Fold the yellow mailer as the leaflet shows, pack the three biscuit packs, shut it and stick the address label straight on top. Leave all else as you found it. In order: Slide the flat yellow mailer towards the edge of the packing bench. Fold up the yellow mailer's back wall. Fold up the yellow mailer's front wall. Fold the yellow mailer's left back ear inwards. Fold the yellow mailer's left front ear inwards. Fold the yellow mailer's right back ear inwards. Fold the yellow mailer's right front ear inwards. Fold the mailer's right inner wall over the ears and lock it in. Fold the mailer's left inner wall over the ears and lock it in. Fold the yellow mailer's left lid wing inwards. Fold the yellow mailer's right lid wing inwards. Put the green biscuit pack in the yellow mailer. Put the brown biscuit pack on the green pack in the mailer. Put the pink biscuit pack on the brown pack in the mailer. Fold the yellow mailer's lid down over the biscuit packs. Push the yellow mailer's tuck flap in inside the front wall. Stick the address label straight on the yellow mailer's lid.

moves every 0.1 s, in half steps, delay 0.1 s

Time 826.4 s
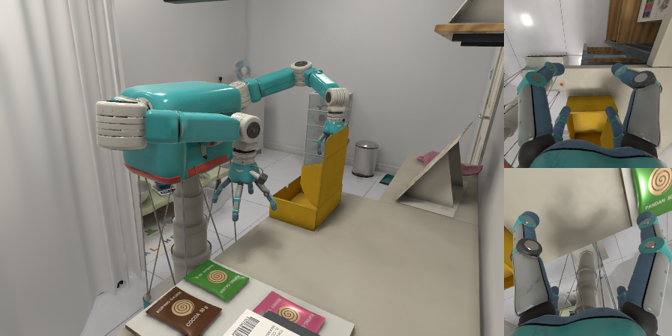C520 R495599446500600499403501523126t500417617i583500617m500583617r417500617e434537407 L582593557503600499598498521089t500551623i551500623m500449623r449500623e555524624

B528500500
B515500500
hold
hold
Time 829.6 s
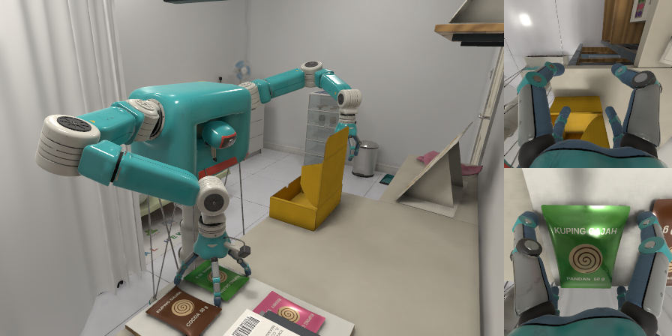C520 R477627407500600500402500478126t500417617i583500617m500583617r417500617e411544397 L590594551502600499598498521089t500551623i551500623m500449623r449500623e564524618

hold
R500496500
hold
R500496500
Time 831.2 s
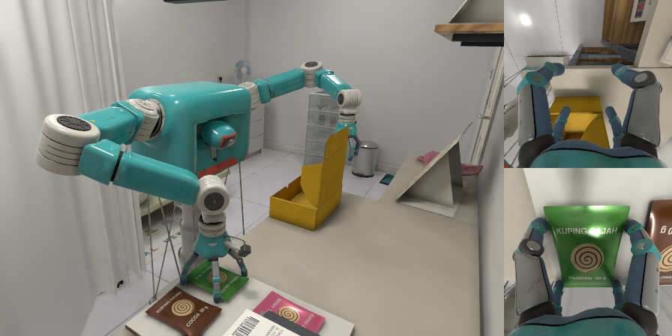C520 R478627406500600500402500478126t500428622i569500623m500569623r430500623e411544397 L590594551502600499598498521089t500551623i551500623m500449623r449500623e564524618

Ri481500504
hold
hold
hold
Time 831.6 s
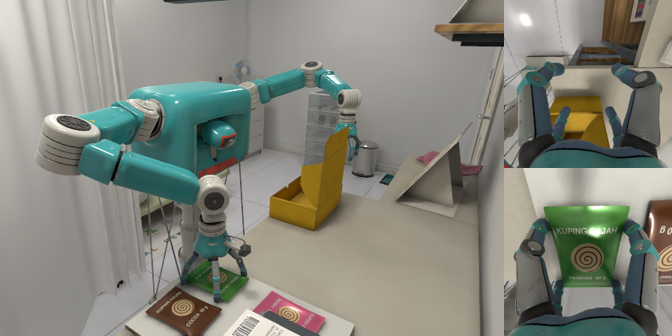C520 R478627406500600500402500478126t500428623i568500624m500569623r430500623e411544397 L590594551502600499598498521089t500551623i551500623m500449623r449500623e564524618

Rm499480504
hold
hold
hold
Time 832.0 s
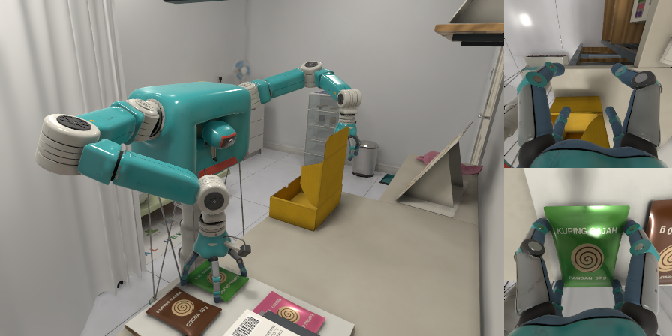C520 R478627406500600500402500478126t500428623i568500624m500569623r430500623e411544397 L590594551502600499598498521089t500551623i551500623m500449623r449500623e564524618

R496476505m499480504
R495452511m499480504
R498434526500508500500m498480504
R502430547500516500500t499506502m498480504
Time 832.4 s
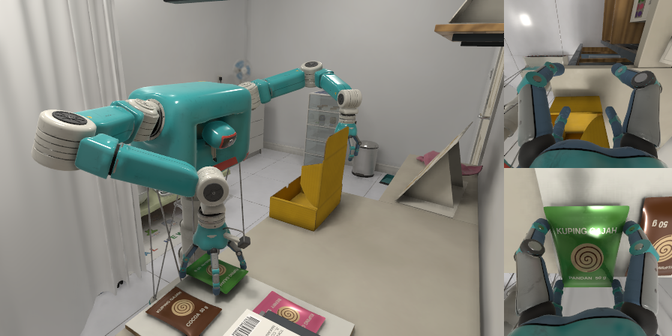C520 R477620408500600500402500479126t500428623i568500624m500569623r430500623e410542397 L590594551502600499598498521089t500551623i551500623m500449623r449500623e564524618

R510430563500522500500t499506502i482500503m498480504
R520436573500530500500t499506502m498480504
R532456585500546500500t499507502m498480504e554488498
R546474592500562500500t499507502i483500503m497480504e581496499
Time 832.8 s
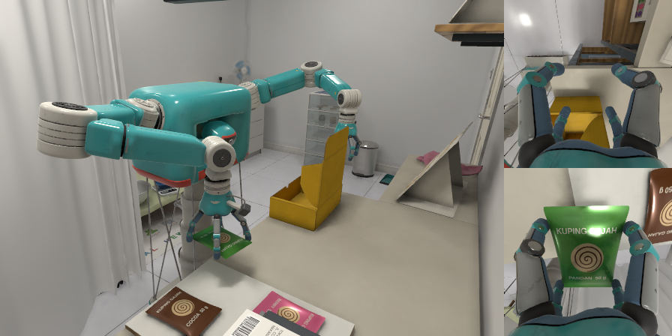C520 R480607422500600500400500499126t500428623i567500624m500568624r430500623e412537397 L590594551502600499598498521089t500551623i551500623m500449623r449500623e564524618

R554486594501570502500t499507502m497480504
R558490596501572502500t499506502m497480504
R559492597500572500500t499506502m497480504
R559492597501572497500t499506502m497480504
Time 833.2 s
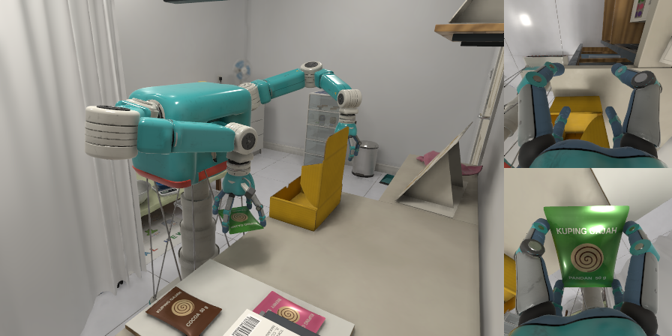C520 R492604442499600500412500548126t500428623i568500624m500568624r430500623e432538398 L590594551502600499598498521089t500551623i551500623m500449623r449500623e564524618

R559492597502572499500t499507502m496480504
R558494596500570500500t499507502m496480504
R559494597500566500500t499507502m496480504e605502558
R560494599500558500500t499506502m496480504e600498568
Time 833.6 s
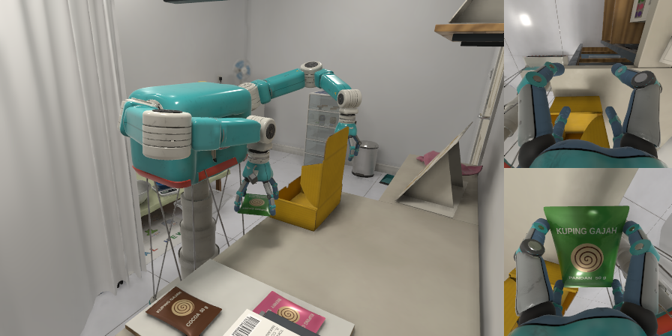C520 R505603463500600500447500585126t500428623i568500624m500568624r430500623e456540406 L590594551502600499598498521089t500551623i551500623m500449623r449500623e564524618

R563496600500538500500t499506502m496480504
R566498600499522498500t499506502m496480503
R569498601501514497500t499507502m496480503
R570498600502512499500t499507502i484500503m496480503
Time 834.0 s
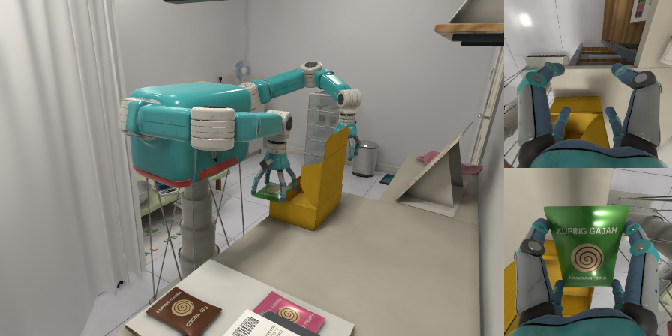C520 R519603484500600499471501596126t500428623i568500624m500568623r430500623e477540423 L590594551502600499598498521089t500551623i551500623m500449623r449500623e564524618

R570500585502510499500t499507502m496480504
R572502563501508497500t498506502m496480504
R578506528t498506502m495480504
R578508502500502500500t498506502m495480504r523500504
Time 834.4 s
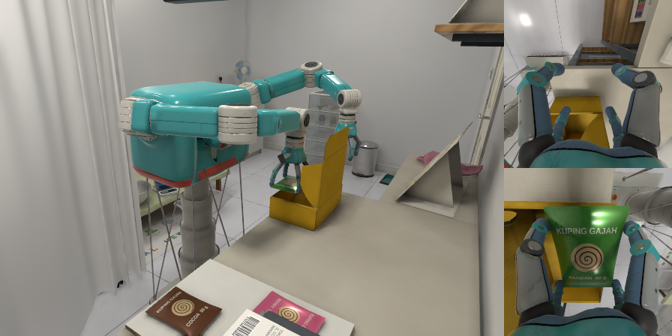C520 R535604501500600500478500597126t500428623i568500624m500568623r430500623e489542442 L590594551502600499598498521089t500551623i551500623m500449623r449500623e564524618

R548504493t498507502m495480504
R515500497t498507502m495480504
Rt498507502i485500503m495480504
Rt498506502m495480504
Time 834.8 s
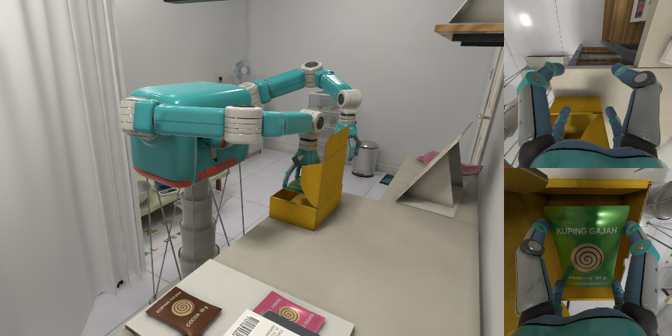C520 R544605500499600500478500598126t500428623i568500624m500568623r430500623e492544449 L590594551502600499598498521089t500551623i551500623m500449623r449500623e564524618

R499502498t498506502m495480504
R501530497t498506502m495480504
R501560497t498506502m495480504
R502578499t498506502m495480504
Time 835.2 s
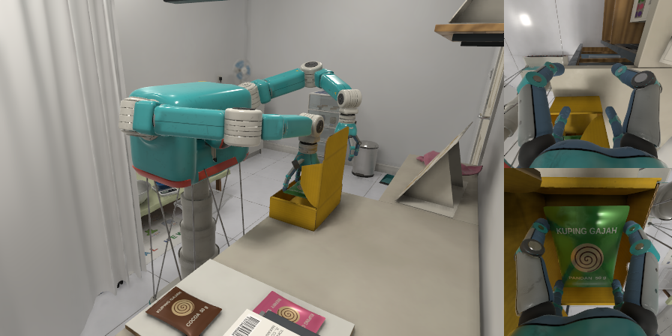C520 R544610499500600500478500598126t500428623i568500624m500568623r430500623e492546449 L590594551502600499598498521089t500551623i551500623m500449623r449500623e564524618

R502580499t498507502m495480504
R498566501t498507502m494480504
R498548501t498506502i486500503m494480504
R498524501t498506502m494480504
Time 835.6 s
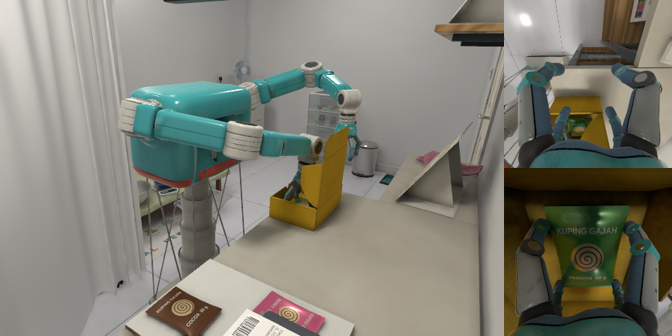C520 R544626499499600500478500598126t500428623i568500624m500569623r430500623e493555451 L590594551502600499598498521089t500551623i551500623m500449623r449500623e564524618

R498506501499500498500t498506502m494480504
R498496501t498506502m494480504
Rt498506502m494480504
Rt498505501i490500502m497485503r517500504
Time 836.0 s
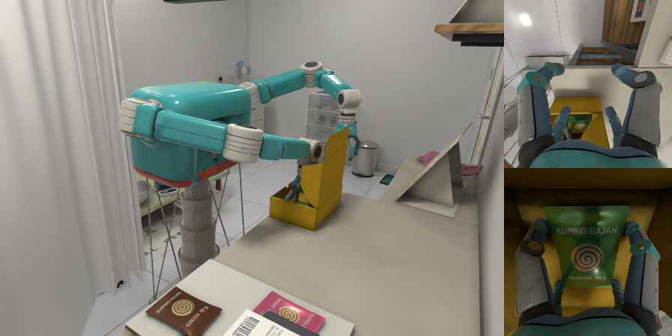C520 R544628499500600500478500598126t500428623i568500624m500568623r430500623e492557451 L590594551502600499598498521089t500551623i551500623m500449623r449500623e564524618

Rt499502501i497500501m499495502r506500502
Rt500499500i501500500m500501500r499500500
Rt500498500i502500500m500502500r498500500
Rt500497499i503500500m500503500r497500500
Rt500496498i504500499m500504499r496500499
Rt500490494i511500494m500512494r489500494
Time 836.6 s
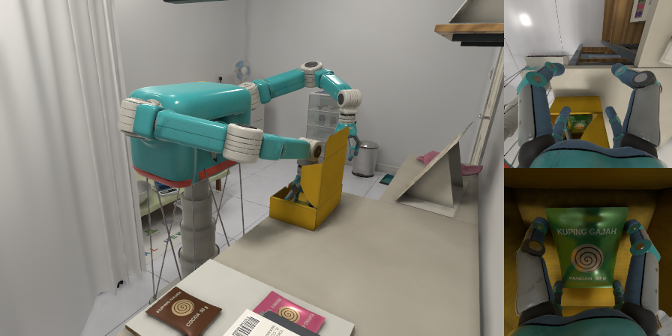C520 R544628499500600500478500598126t500426622i571500623m500572623r427500623e492557451 L590594551502600499598498521089t500551623i551500623m500449623r449500623e564524618

Rt500492495i510500494m500510494r491500494
hold
Rr497500498
Ri502500499
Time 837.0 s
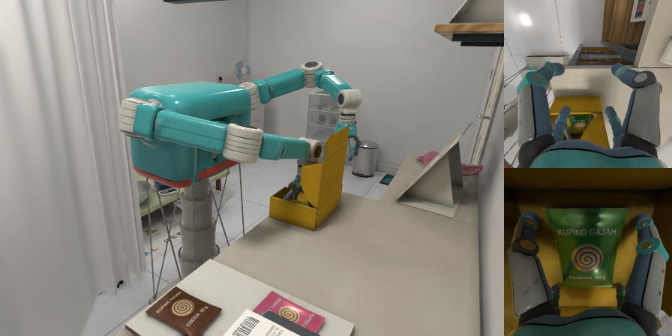C520 R544628499500600500478500598126t500417617i581500618m500582618r418500618e492557451 L590594551502600499598498521089t500551623i551500623m500449623r449500623e564524618

hold
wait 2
R498458501
R495416503
R483398507
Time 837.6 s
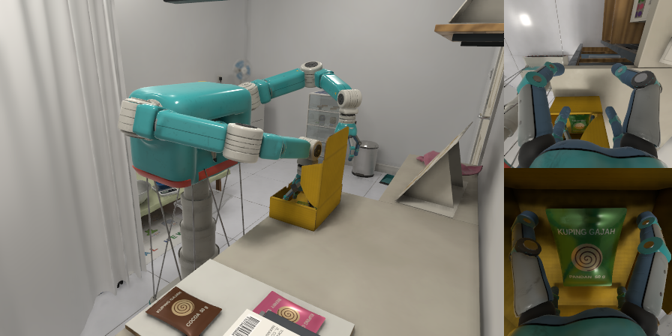C520 R544625499500600500478500598126t500417617i583500617m500583617r417500617e493555451 L590594551502600499598498521089t500551623i551500623m500449623r449500623e564524618

R465406509
R438430500
R415454487501498502500
R413476452501494502500
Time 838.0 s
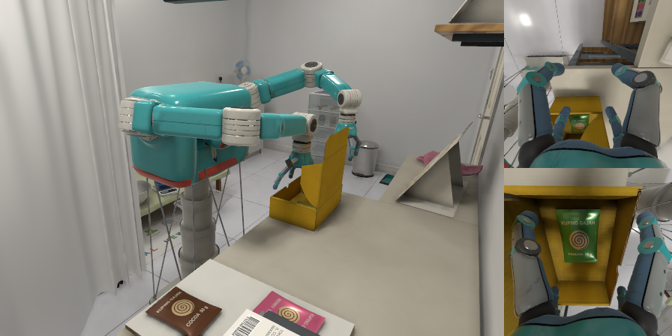C520 R537607500501600500478501598126t500417617i583500617m500583617r417500617e491544445 L590594551502600499598498521089t500551623i551500623m500449623r449500623e564524618

R420488419500492500500
R425494401498492501500
R425496396499490503500
R429496399501482502500
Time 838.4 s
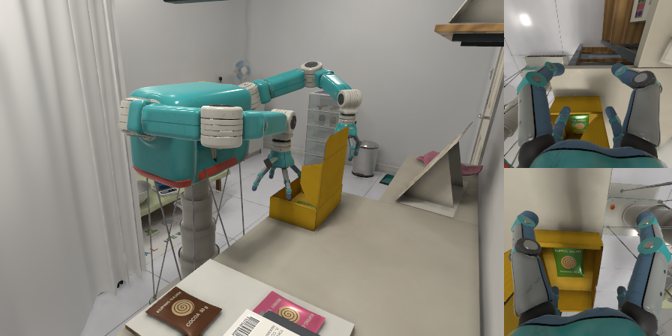C520 R520603485501600500473501596126t500417617i583500617m500583617r417500617e479540425 L590594551502600499598498521089t500551623i551500623m500449623r449500623e564524618

R430498398500474500500
R434500395498462501500
R435500394498452501500
R437500393500448500500
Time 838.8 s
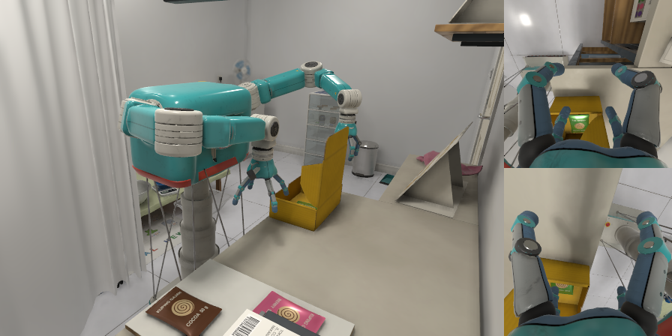C520 R505603462501600500455500589126t500417617i583500617m500583617r417500617e458540408 L590594551502600499598498521089t500551623i551500623m500449623r449500623e564524618

R437502393500448500500
R435502394498448501500
R435500394498448501500e385484482
R435500394500446500500e387482493
